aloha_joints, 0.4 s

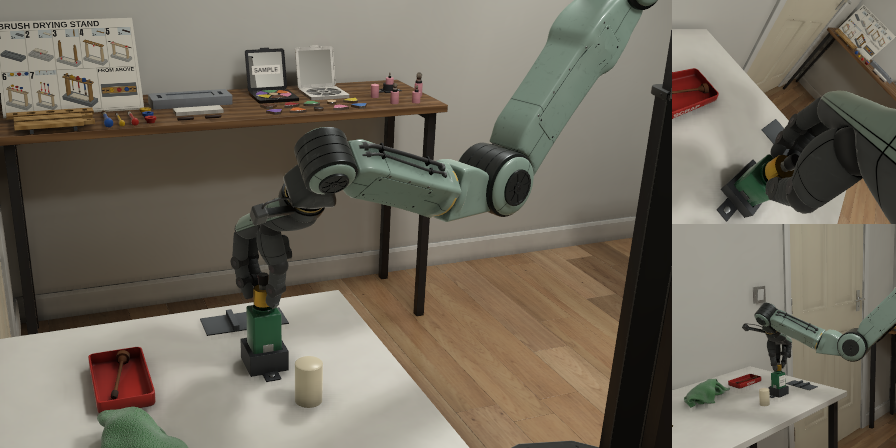R joints -31 37 75 -39 -107 77, 678 216 127, 0 0 -100, 51 -86 0, 24, tips 19 33 149, 32 76 150, 8 77 149, -13 52 68. Torso joints 636. Camera 720 1358 685, -12 -92 -37, -99 12 2
[-0.540, 0.637, 1.310, -0.679, -1.870, 1.345, 0.21, 0.019, 0.033, 0.149, 0.032, 0.076, 0.150, 0.008, 0.077, 0.149, -0.013, 0.052, 0.068, 0.636]

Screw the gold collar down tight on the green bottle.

[-0.474, 0.471, 1.602, -0.478, -1.614, 0.734, 0.27, 0.019, 0.031, 0.149, 0.032, 0.080, 0.150, 0.008, 0.080, 0.149, -0.013, 0.052, 0.068, 0.636]
